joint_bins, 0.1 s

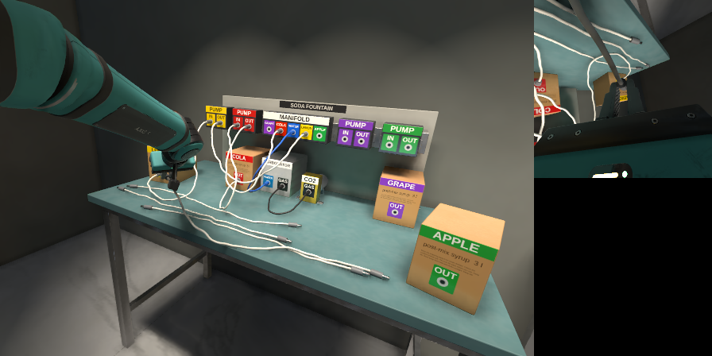R joints -10 -7 118 54 38 -74, 669 222 934, 50 60 -63, -76 64 1, 13. Base. Camera 8 -289 1198, 91 27 -31, 30 -95 6

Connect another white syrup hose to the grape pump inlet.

134 126 123 119 130 139 1 128 128 128
